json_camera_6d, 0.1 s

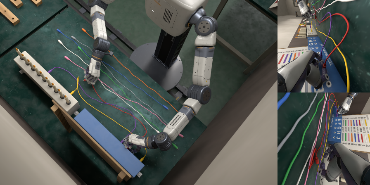R -303 -77 1566, -75 47 47, 35 88 -32, 8, tips 18 30 106, 18 64 108, 7 43 74, -10 40 66, -21 39 60. L -63 299 1427, -59 70 40, 70 69 -19, 1, tips 19 -36 106, 20 -58 108, 7 -45 62, -10 -43 55, -22 -42 51. Base. Camera 1490, 9 -35 -93
{"right": {"position": [-0.303, -0.077, 1.566], "rotation": [0.565, 0.074, 0.822, 0.355, 0.877, -0.323], "gripper": 0.008, "thumb": [0.018, 0.030, 0.106], "index": [0.018, 0.064, 0.108], "middle": [0.007, 0.043, 0.074], "ring": [-0.010, 0.040, 0.066], "little": [-0.021, 0.039, 0.060]}, "left": {"position": [-0.063, 0.299, 1.427], "rotation": [0.413, -0.164, 0.896, 0.697, 0.690, -0.195], "gripper": 0.001, "thumb": [0.019, -0.036, 0.106], "index": [0.020, -0.058, 0.108], "middle": [0.007, -0.045, 0.062], "ring": [-0.010, -0.043, 0.055], "little": [-0.022, -0.042, 0.051]}, "base": [0.000, 0.000, 0.000]}

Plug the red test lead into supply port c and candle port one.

{"right": {"position": [-0.306, -0.072, 1.574], "rotation": [0.565, 0.073, 0.822, 0.355, 0.878, -0.322], "gripper": 0.003, "thumb": [0.018, 0.034, 0.105], "index": [0.019, 0.060, 0.106], "middle": [0.007, 0.043, 0.072], "ring": [-0.010, 0.040, 0.064], "little": [-0.021, 0.040, 0.058]}, "left": {"position": [-0.065, 0.302, 1.428], "rotation": [0.414, -0.167, 0.895, 0.698, 0.690, -0.194], "gripper": 0.000, "thumb": [0.021, -0.053, 0.096], "index": [0.022, -0.041, 0.097], "middle": [0.007, -0.045, 0.063], "ring": [-0.010, -0.044, 0.055], "little": [-0.021, -0.041, 0.052]}, "base": [0.000, 0.000, 0.000]}
